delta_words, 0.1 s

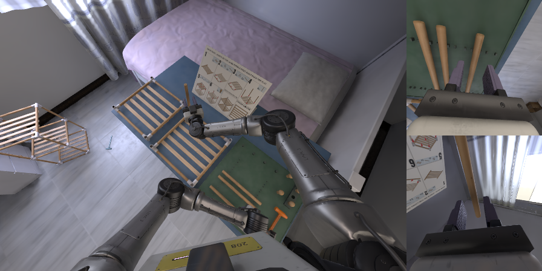R -71 588 417, -29 0 96, -96 0 -29, 36. L 182 721 -117, 0 100 0, -66 0 -75, 40. Base. Camera 785, 0 93 36, 100 0 0

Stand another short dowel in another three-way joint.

R right 0 tipaway 0 L left 3 down 4 away 3 B500500500
